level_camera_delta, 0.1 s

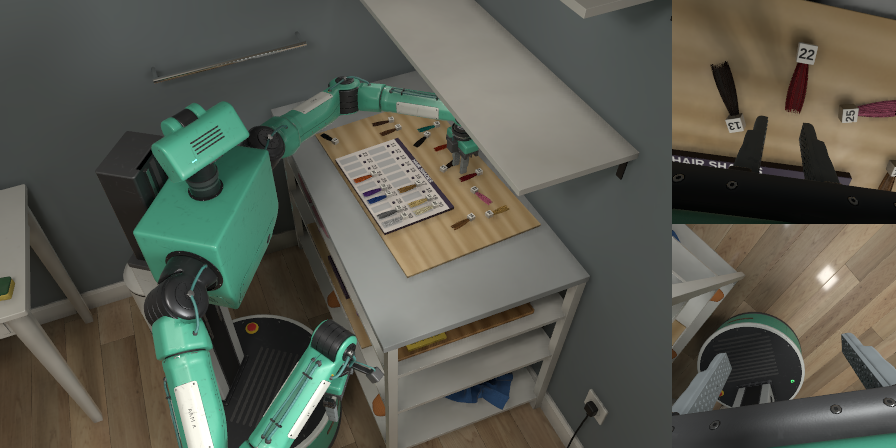R -80 1285 671, 1 100 -1, -29 -1 -96, 110. L 292 1325 1447, -1 100 -1, 39 -1 -92, 32. Base. Camera 1389, -5 73 68, 100 7 0

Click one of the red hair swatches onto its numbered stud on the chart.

R500500500 L552505512501500499500 B500500500
